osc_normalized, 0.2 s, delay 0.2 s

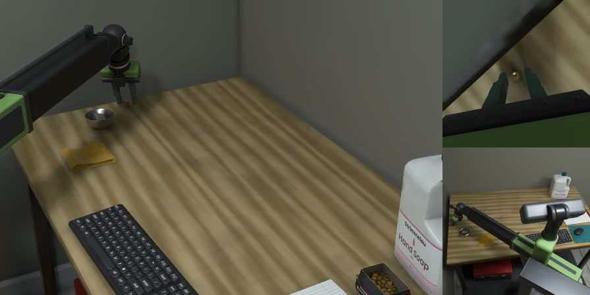R 114 993 27, -7 39 -92, 98 18 0, 35. Camera 886 -944 948, -21 86 -47, 97 23 -1

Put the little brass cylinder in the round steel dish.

[0.000, 0.000, 0.000, 0.000, 0.000, 0.000, 0.37]
